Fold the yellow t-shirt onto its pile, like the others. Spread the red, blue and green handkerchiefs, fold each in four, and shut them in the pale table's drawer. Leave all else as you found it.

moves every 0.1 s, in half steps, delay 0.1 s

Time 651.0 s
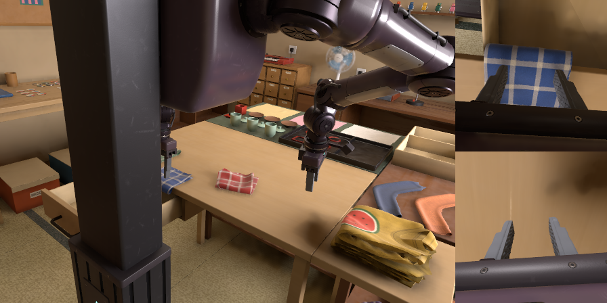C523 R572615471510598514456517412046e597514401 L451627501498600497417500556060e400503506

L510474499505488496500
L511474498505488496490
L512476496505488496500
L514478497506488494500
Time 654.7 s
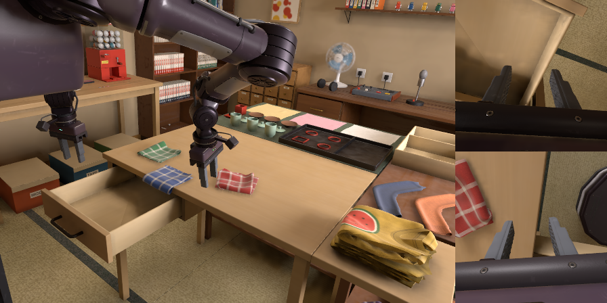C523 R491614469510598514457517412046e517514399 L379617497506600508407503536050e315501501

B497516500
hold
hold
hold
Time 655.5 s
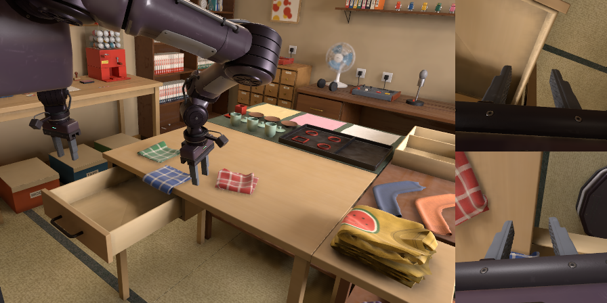C523 R488615470510598514457517412046e513514401 L375617499506600508407503536050e312501503

hold
hold
hold
R499498497 L499498497
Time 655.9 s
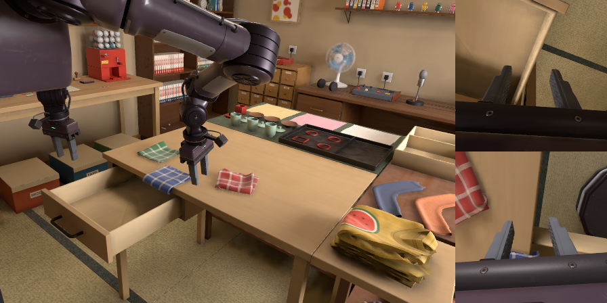C523 R488615470510598514457517412046e513514401 L375617499506600508407503536050e312501503

Re502506501 Le498506499
Re503510499 Le495512497
R499496497e504514501 L499496497e493516496
Re504514501 L499496497e492518495
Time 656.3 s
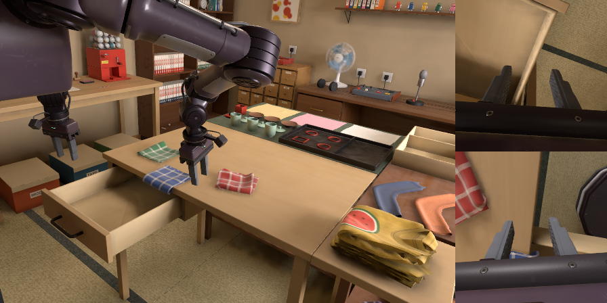C523 R488614470510598514457517412046e513516400 L375617499506600508407503536050e310503502

Re504518501 Le490522493
Re506520499 Le492522495
Re506522499 Le490526493
R501498498e506522499 Le490530493
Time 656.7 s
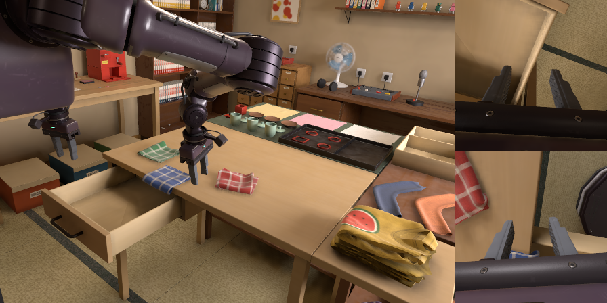C523 R487614470510598514457517412046e515520400 L375617499506599508407503536050e307508500

Re504524501 Le490530493
Re504524501 Le491532492
Re504524501 Le493532493
Re503524499 Le494532494
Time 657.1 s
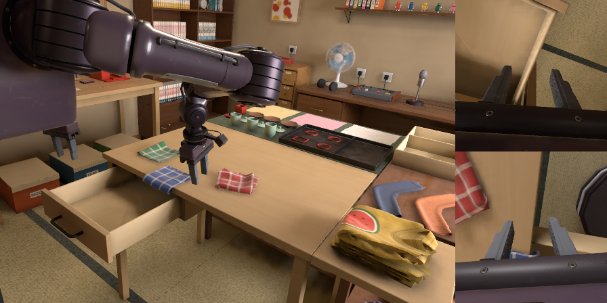C523 R488614470510598514457517412046e516525399 L375617499506599508407503536050e304515497

Re502522501 Le494530494
R499500497e502520501 Le497528498
Re503520502 Le497528498
R501500498e502518501 Le498526499
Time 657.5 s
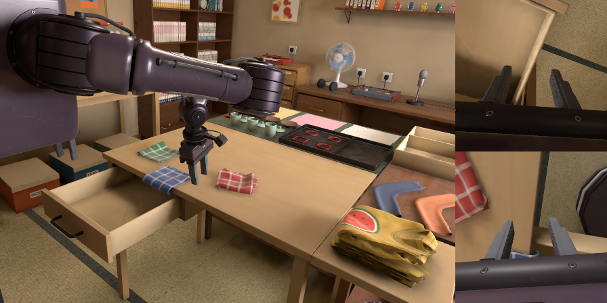C523 R488614470510598514457517412046e517530399 L375617499506599508407503536050e302521496

Re501514503 L501500498e500520500
Le502514501
hold
L499500497
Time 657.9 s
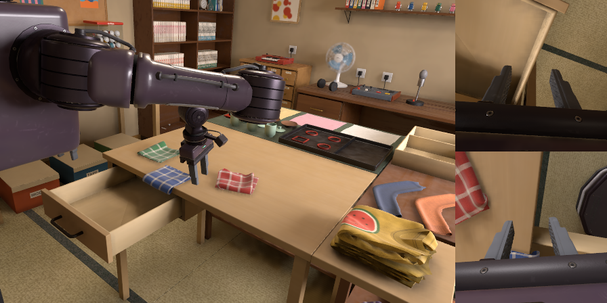C523 R488614470510598514457517412046e517532399 L375617499506600508407503536050e301524495

hold
hold
hold
L508500498499494497506
R499500497 L516500498499490494500
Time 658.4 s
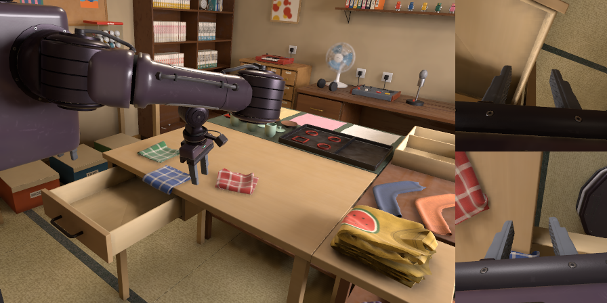C523 R488614470510598514457517412046e517532399 L376617499507599508406504535050e301524495

L520498499500488493500
L520498499501486491500
L521500497501486491500
L523500498501486491500
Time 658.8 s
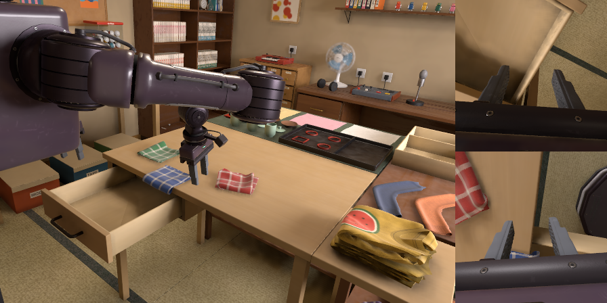C523 R488615470510598514457517412046e517532399 L380617499512599509404509525056e302525496

L527500499499484490500
L527500499499484490500
L528500497499484490500
L528500497500482488500
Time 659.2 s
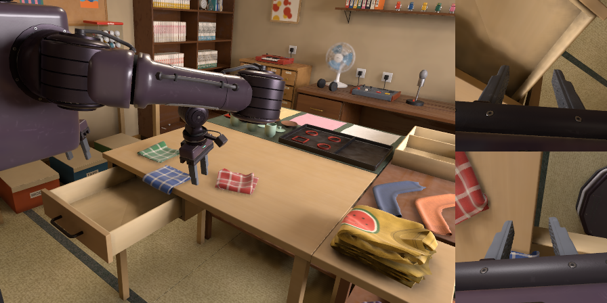C523 R488615470510598514457517412046e517532399 L386618499518598510402517513056e304525497

L529500495500482488500
L532502495500482488500
L534502496500480488500
L534502496500480488500
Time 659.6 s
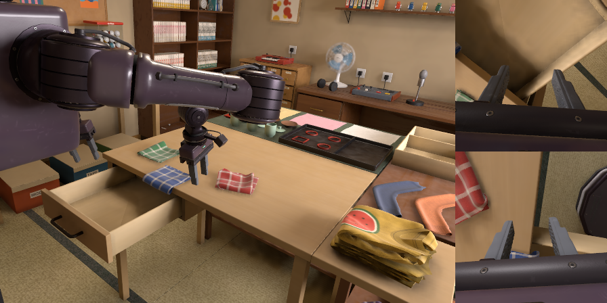C523 R488615470510598514457517412046e517532399 L393618499525596513403525498056e306526499

L535502494499480487500
L535502494499478487500
L535502494500478488500
L536502492502480487500
